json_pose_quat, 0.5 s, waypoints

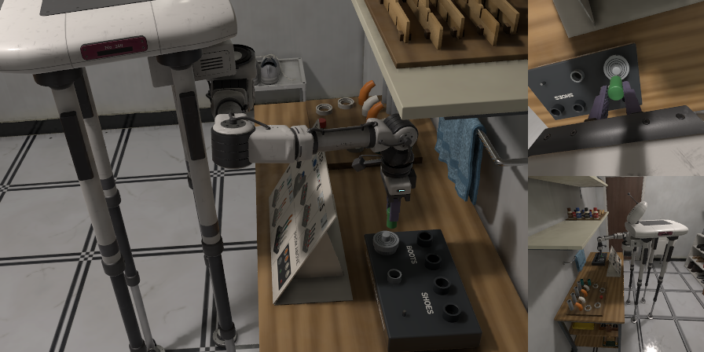R 540 -369 174, 0 1 -100, 20 98 1, 25. Base. Camera 47 -1393 1091, 15 80 -58, 97 -23 -7
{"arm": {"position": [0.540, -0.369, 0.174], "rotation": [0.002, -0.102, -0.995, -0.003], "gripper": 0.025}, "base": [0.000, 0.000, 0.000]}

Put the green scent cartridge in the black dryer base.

{"arm": {"position": [0.511, -0.465, 0.151], "rotation": [0.002, -0.103, -0.995, 0.000], "gripper": 0.016}}
